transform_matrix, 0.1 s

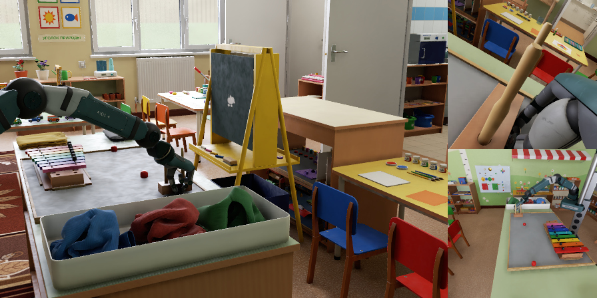R 466 648 30, -16 21 -97, 80 60 0, 3, tips 15 33 124, 16 57 125, 6 44 66. Base. Camera 981 -740 534, -25 94 -25, 97 26 0
matrix: -0.577 0.801 -0.158 0.466 0.775 0.598 0.205 0.648 0.259 -0.004 -0.966 0.030; gripper: 0.003; thumb: 0.015 0.033 0.124; index: 0.016 0.057 0.125; middle: 0.006 0.044 0.066
base: 0.000 0.000 0.000

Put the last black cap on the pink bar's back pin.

matrix: -0.577 0.802 -0.157 0.466 0.775 0.598 0.206 0.648 0.259 -0.003 -0.966 0.067; gripper: 0.000; thumb: 0.016 0.042 0.121; index: 0.017 0.048 0.122; middle: 0.006 0.044 0.064
